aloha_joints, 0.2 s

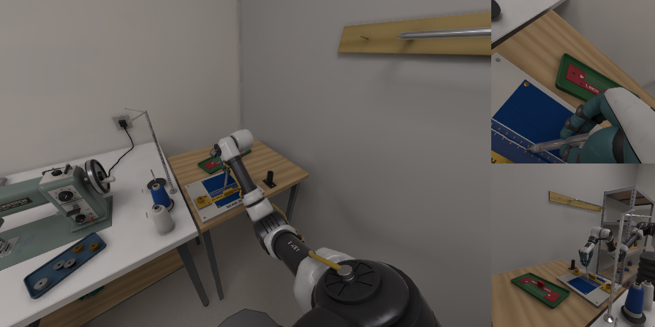R joints 40 19 91 16 -94 4, 588 -357 103, 0 1 -100, 100 -9 0, 2, tips 16 38 124, 24 56 125, 6 55 126, -10 43 56, -22 42 51. Torso joints 443. Base. Head -38 35. Camera 62 -58 567, 65 -50 -58, -61 -79 0
[0.705, 0.336, 1.582, 0.288, -1.640, 0.071, 0.02, 0.016, 0.038, 0.124, 0.024, 0.056, 0.125, 0.006, 0.055, 0.126, -0.010, 0.043, 0.056, -0.022, 0.042, 0.051, 0.443, 0.000, 0.000, 0.000, -0.657, 0.609]

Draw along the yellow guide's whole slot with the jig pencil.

[0.704, 0.368, 1.571, 0.317, -1.628, 0.066, 0.00, 0.017, 0.053, 0.119, 0.022, 0.048, 0.122, 0.006, 0.047, 0.121, -0.010, 0.043, 0.056, -0.022, 0.042, 0.051, 0.443, 0.000, 0.000, 0.000, -0.656, 0.610]
